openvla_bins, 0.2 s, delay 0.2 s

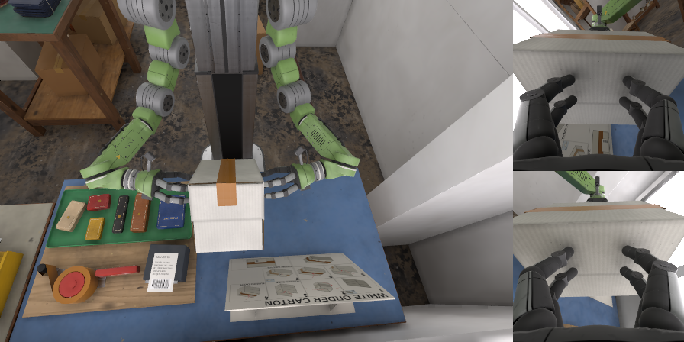R -197 53 706, 98 17 14, 9 27 -96, 70, tips 19 -43 146, 18 42 146, -18 43 147, -18 -43 147. L 27 42 725, -97 25 -2, -10 -27 96, 69, tips 19 43 147, 18 -42 146, -18 -43 147, -18 42 147. Base. Camera 1713, 5 -47 -88

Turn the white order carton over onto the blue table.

129 130 127 87 129 111 144 128 128 128 128 128 128 128 128 128 128 128 128 128 129 127 85 131 139 149 128 128 128 128 127 129 128 128 128 128 128 128 128 128 128
